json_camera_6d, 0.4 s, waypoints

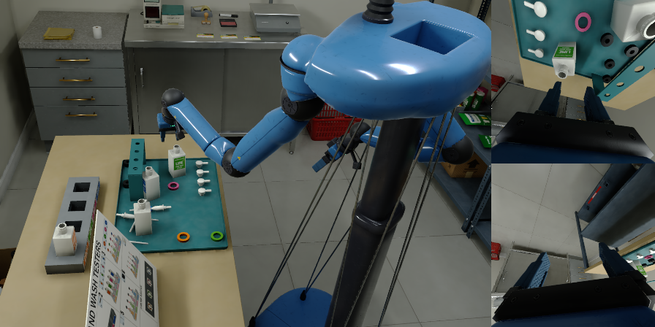R 302 -4 1819, -44 47 76, -67 40 -63, 94. L -283 -101 1770, -18 51 84, -96 11 -27, 45. Base. Camera 1160, 7 -81 -58
{"right": {"position": [0.302, -0.004, 1.819], "rotation": [0.598, 0.790, -0.136, -0.667, 0.397, -0.630], "gripper": 0.094}, "left": {"position": [-0.283, -0.101, 1.770], "rotation": [0.234, 0.853, -0.466, -0.955, 0.113, -0.274], "gripper": 0.045}, "base": [0.000, 0.000, 0.000]}

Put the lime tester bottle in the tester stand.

{"right": {"position": [0.302, -0.004, 1.818], "rotation": [0.598, 0.790, -0.135, -0.667, 0.397, -0.630], "gripper": 0.094}, "left": {"position": [-0.260, -0.095, 1.798], "rotation": [0.174, 0.860, -0.479, -0.974, 0.079, -0.214], "gripper": 0.045}, "base": [0.000, 0.000, 0.000]}
